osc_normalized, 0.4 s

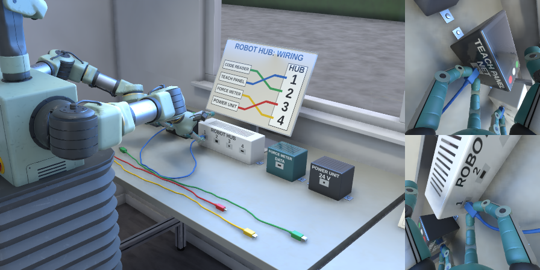R 716 103 50, 70 -1 -71, -71 1 -70, 70, tips 0 -102 134, 14 2 144, -13 2 144. L 719 277 52, 72 -5 -69, 69 -2 72, 68, tips 0 99 135, 13 -2 144, -14 0 144. Base. Camera -387 -1048 692, 65 67 -37, 72 -70 0

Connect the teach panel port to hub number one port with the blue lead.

[-0.007, 0.000, -0.003, 0.000, 0.000, 0.000, 0.05, 0.000, 0.000, 0.000, 0.000, 0.000, 0.000, 0.000, 0.000, 0.000, -0.005, -0.003, -0.010, 0.000, 0.000, 0.000, 0.09, 0.000, 0.000, 0.000, 0.000, 0.000, 0.000, 0.000, 0.000, 0.000, -0.002, 0.000, 0.001]
